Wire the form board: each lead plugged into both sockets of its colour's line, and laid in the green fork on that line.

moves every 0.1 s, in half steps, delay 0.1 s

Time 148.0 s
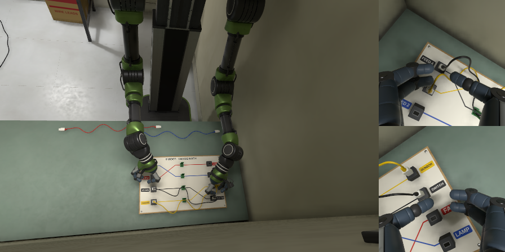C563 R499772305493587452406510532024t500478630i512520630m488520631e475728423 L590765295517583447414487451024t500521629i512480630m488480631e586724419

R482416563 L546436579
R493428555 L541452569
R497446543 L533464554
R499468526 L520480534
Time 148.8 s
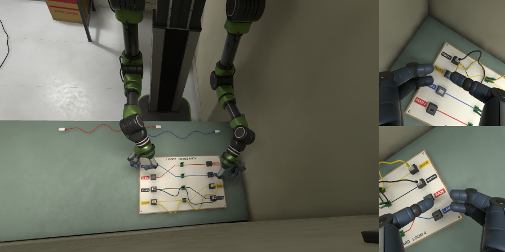C563 R496759315493587452406510533024t500479630i512520630m488520631e474729432 L598755308517583447414487451024t500521629i512480630m488480631e587727430

hold
R489500507499498508500 L490496513502504500500
R476502515498496518500 L477494525506510499500
R457506524498494531500 L463490541510516499500
R445508531499492538500 L452490554514520496500
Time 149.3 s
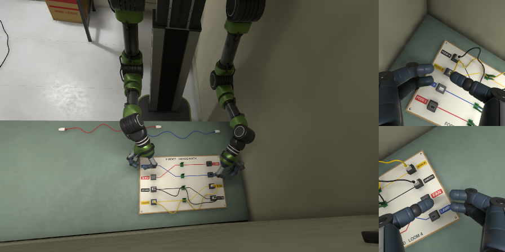C563 R493759317487586451405503531024t500479630i512520630m488520631e474730433 L595754311515585449412488454024t500521629i512480630m488480631e587728431

R436508534500490544500 L447488561516522496500
R432510537500488546500 L444488564516524496500
R430512537502488548500 L442488564516524496500
R430510537504486548500 L442490564518524496500
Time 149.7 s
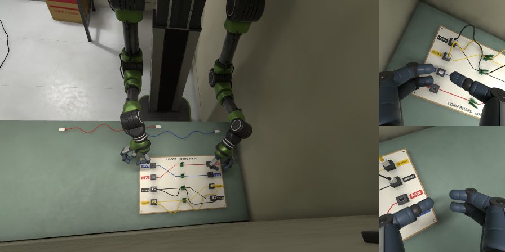C563 R483761322469581450405480525024t500479630i512520630m488520631e473730438 L587753321511588454407494465024t500521629i512480630m488480631e585728435

R430510539506486548500 L442490564517524494500
R430510537508486547500 L442492564517524494500
R428512539510486545500 L440492564517524494500
R428512537514484545500 L440494564517524494500
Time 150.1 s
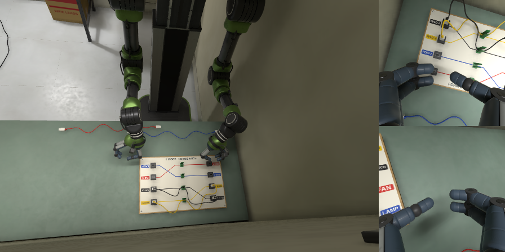C563 R473762327455574450411458518024t500479630i512520630m488520631e473730442 L579752330509591460403499476024t500521629i512480630m488480631e584729437

R426512540516484544500 L437494562517524494500
R426512540518484544500 L439498562517524492500
R426512540519484542500 L439500562517524492500
R426512538521482540500 L439502560517524492500
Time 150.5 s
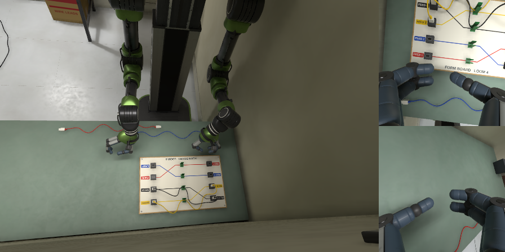C563 R461764333443566450423437506024t500479630i512520630m488520631e472730446 L569751340508594467401505489024t500521629i512480630m488480631e583729440

R426512540525482539500 L437504558517524492500
R424510540527482537500 L437506558517524490500
R424510540529482537500 L437508556517524490500
R422510540529484535500 L439510556517524488500
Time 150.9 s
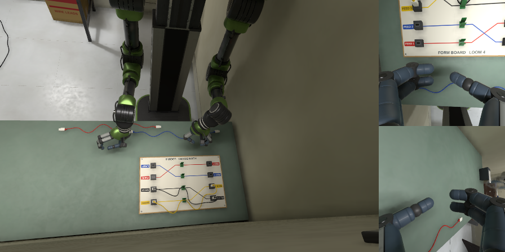C563 R447766340434559453440421487024t500479630i512520630m488520631e473730449 L558752350510596476401511504024t500521629i512480630m488480631e581729442

R422512540531484534500 L437512556515524488500
R422512540532484532500 L436516554515524488500
R422512540536484530500 L436518554515524488500
R422510540538484527500 L436522552515524488500
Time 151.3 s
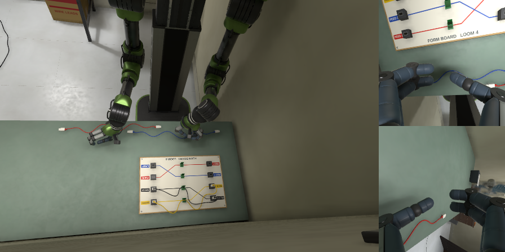C563 R434768346428554456457416467024t500479630i512520630m488520631e474730451 L548755359514597482403517518024t500521629i512480630m488480631e580729442

R422510540539484525500 L436524550514524486500
R422510540541484523500 L438526548514524486500
R422510540541486521500 L436528548514524486500
R420510540543488519500 L436528548512522484500
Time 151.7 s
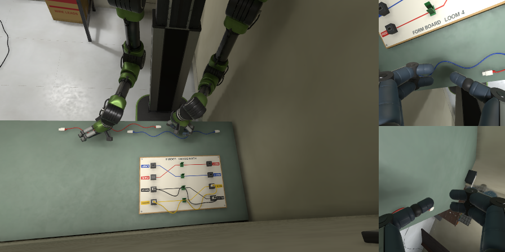C563 R422770352425554461471421446024t500479630i512520630m488520631e474730449 L538759366520597487408523532024t500521629i512480630m488480631e578729441

R420510540544488517500 L435532546512522484500
R420510538546488514500 L437534546510522485500
R420510538546490512500 L437536544510522487500
R420510540548492510500 L437536544508522487500
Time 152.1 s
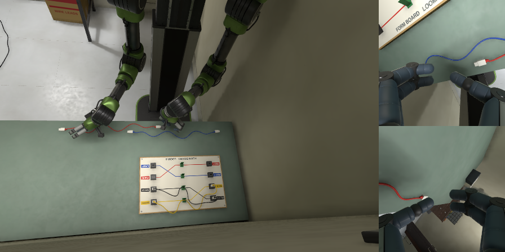C563 R409772358423556469482435426024t500479630i512520630m488520631e474730445 L528764374527596490415529545024t500521629i512480630m488480631e574729440

R420508540547492508500 L435538544508522485500
R422508540547494506500 L437540542508522483500
R426508536545494504500 L441538540510522483500
R434508533540496501500 L448534535508520485500
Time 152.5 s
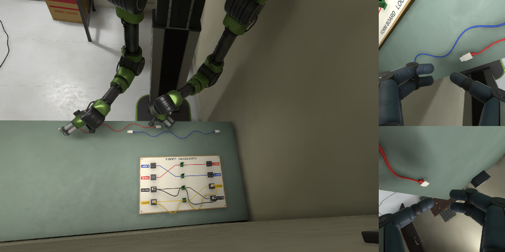C563 R398773364422559479487452413024t500479630i512520630m488520631e472730441 L519770379534594491423533554024t500521629i512480630m488480631e571728438

R447506527532498500500 L457526530508516487500
R460502521524500501500 L469520524507512489500
R478500515 L482512514
R489498509508500501500
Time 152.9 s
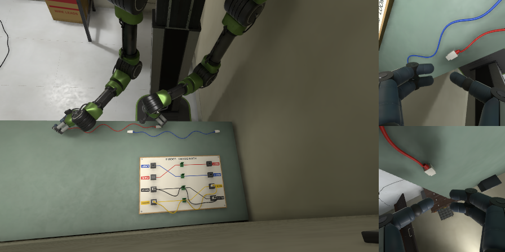C563 R389775368422562489489469405024t500479630i512520630m488520631e469730434 L512774384541591492431537563024t500521629i512480630m488480631e564727435

R499498504 L499502504500502500500
hold
hold
hold
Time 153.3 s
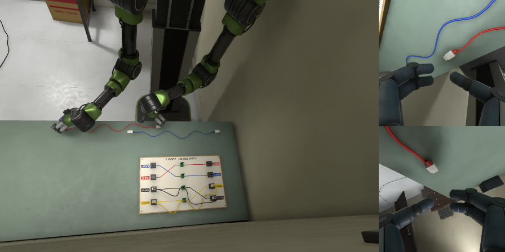C563 R388775368422562490489471405024t500479630i512520630m488520631e469730434 L511775384541591491432537564024t500521629i512480630m488480631e564727435

hold
L502498502
R502498500
R504498499
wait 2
L502500502
hold
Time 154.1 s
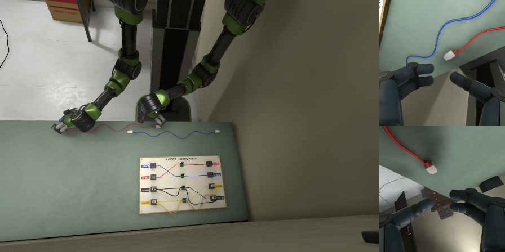C563 R388775368422562490489471405024t500479630i512520630m488520631e469730434 L511775384541591491432537564024t500521629i512480630m488480631e564727435

hold
R501516504500500498500 L504518499505502495500
R501536504501500494500 L504538499509506489500
R502556504501502492500 L504558498516512482500
R502566502501502490500 L504566498518516480500
R502560502 L502560500518516480500
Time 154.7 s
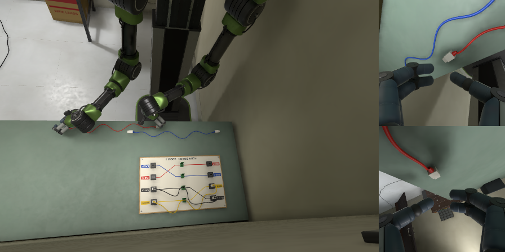C563 R388781368424565491487472405024t500479630i512520630m488520631e468729432 L512781384546588495437537568024t500521629i512480630m488480631e560725432

R502546502499500494500 L502546500516512482500
R502528502 L500530500518512482500
R502516504 L500520502520510479500
R502508502 L500512500523512477500
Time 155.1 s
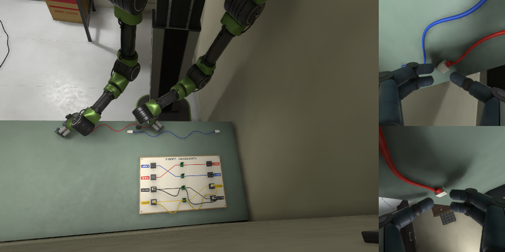C563 R389788368426567491486472405024t500479630i512520630m488520631e467729431 L512788384556583499446537576024t500521629i512480630m488480631e554722426

R500504502 L500506500525512475500
L500504500527512474500
L500504500525512475500t500501501
L500504500522510479500
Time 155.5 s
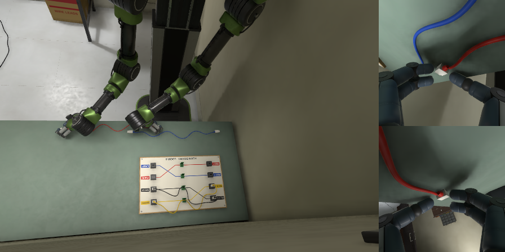C563 R389789368426567491486472405024t500479629i512520630m488520631e467729431 L512789383567574506456532584023t500520628i512480630m488480631e543714418

R502500502 L502502502516508484500
L502500502511504491500t500503502
L504500503
hold
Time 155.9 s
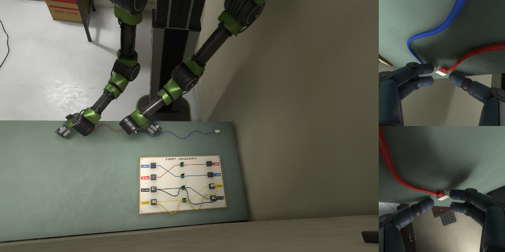C563 R389789368426567491486472405024t500479629i512520630m488520631e467729431 L512789383573567510463528588023t500520629i512480630m488480631e536707412

Lt500503502
hold
Lt500503502
Rt500505500i500495500m500495500 Lt500496501i500505500m500505500
hold
Rt500505500i500495500m500495500 Lt500495500m500505500
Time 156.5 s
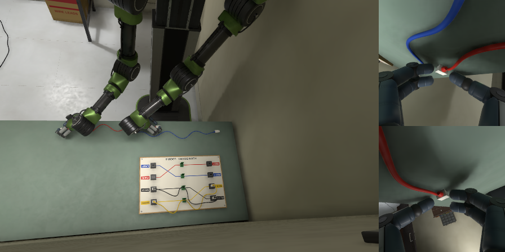C563 R389789368426567491486472405022t500480629i512519630m488519631e467729431 L512789383574567510463527589022t500520629i512480630m488481631e536707412

Rt500505500i500495500m500495500 Lt500495500i500505500m500505500
Rt500505500i500495500m500495500 Lt500495500i500505500m500505500
R500498502t500502500i500495500m500495500 Lt500495500m500505500
Rt500499500i500501500m500495500 Lt500501500i500499500m500505500
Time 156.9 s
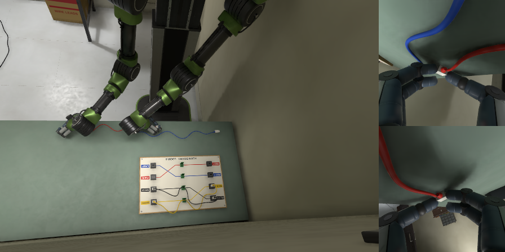C563 R389789368426567491486472405010t500486630i512514631m488512631e467729431 L512789383574567510463528589010t500513630i512486631m488488631e536707412

Rm500495500 Lm500505500
Ri500501499m500495500 Lm500505500
Rt500502499i500497499m500500499 Lt500498498i500502499m500500499
Rt500505498i500495499m500500499 Lt500496498i500503499m500500499
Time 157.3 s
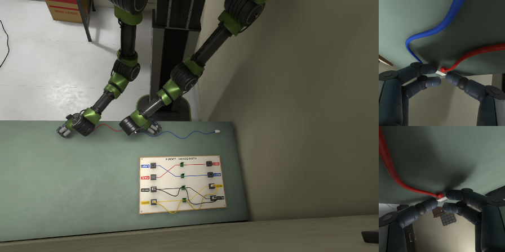C563 R389789368426567491486472405009t500485630i512515631m488507631e467729431 L512789384574567510463528589009t500514630i512484631m488493631e536707412

R502498502i500496499m500500499
Rm500499499
Ri500495498 Lt500498500
R502500502 L502500502t500499500
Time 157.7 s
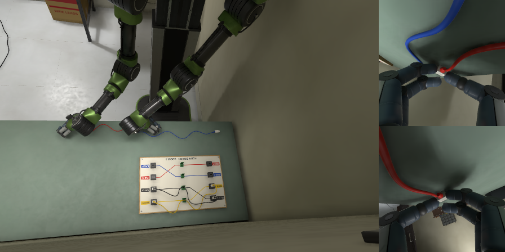C563 R389789368426567491486472405006t500487629i512514631m488507630e467729431 L512789383574567510463528589006t500512629i512485631m488493630e536707412

hold
hold
L502502502
hold
R500502502 Lt500498499
